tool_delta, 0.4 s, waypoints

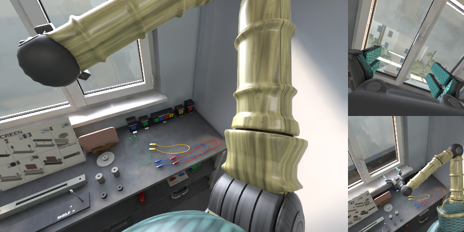R -327 114 465, -47 6 88, -87 14 -47, 112. Camera 845, 0 66 75, 100 0 0

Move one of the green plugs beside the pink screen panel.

R481573553463477479500
